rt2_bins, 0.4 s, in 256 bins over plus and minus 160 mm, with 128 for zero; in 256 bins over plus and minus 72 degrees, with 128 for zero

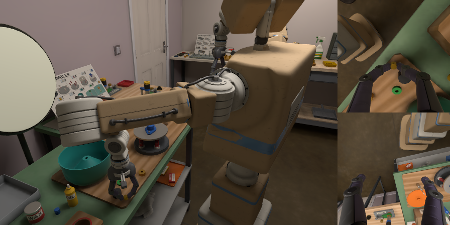R 317 -350 1156, 0 0 -100, 0 100 0, 126, tips 0 -74 146, 0 74 147. L 284 382 888, 0 0 -100, 54 84 0, 10, tips 0 13 146, 0 -13 146. Base. Camera -190 714 1495, 56 -70 -45, -78 -62 -1

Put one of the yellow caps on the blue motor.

0 128 128 128 128 128 128 0 128 128 128 128 128 128 138 117 190 128 128 133 255 128 128 128 128 128 128 128 128 128
